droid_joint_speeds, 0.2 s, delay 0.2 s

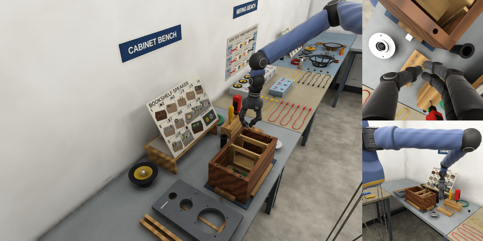R joints 92 69 -118 114 -63 -10 111, 603 -467 134, 5 4 -100, 93 36 6, 0, tips 0 -11 176, 15 10 178, -15 7 177. Torso joints 895. Base. Camera 437 629 890, 40 -73 -56, -90 -44 -6

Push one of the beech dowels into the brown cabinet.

[0.18, -0.05, 0.11, 0.26, -0.20, 0.12, 0.33, 1.00, 0.000, 0.000, 0.000, 0.000, -0.005, -0.004, 0.000, -0.006, -0.002, -0.003, 0.000, 0.000, 0.00]
